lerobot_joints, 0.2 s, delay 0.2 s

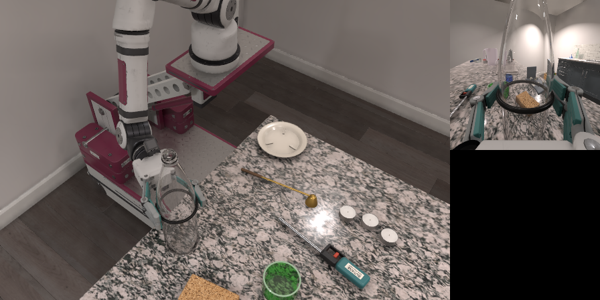R joints 79 50 8 106 124 71 15, 622 -574 1059, 93 -38 0, -38 -93 2, 86. Torso joints 441. Camera 986 -895 1752, -41 54 -74, 79 61 0
{"j1.pos": 79.2, "j2.pos": 50.1, "j3.pos": 7.8, "j4.pos": 106.1, "j5.pos": 124.0, "j6.pos": 70.9, "j7.pos": 15.1, "grip.pos": 72, "t1.pos": 441.3}

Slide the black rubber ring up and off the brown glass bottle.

{"j1.pos": 78.1, "j2.pos": 50.1, "j3.pos": 6.3, "j4.pos": 106.1, "j5.pos": 124.4, "j6.pos": 71.5, "j7.pos": 8.2, "grip.pos": 72, "t1.pos": 441.3}
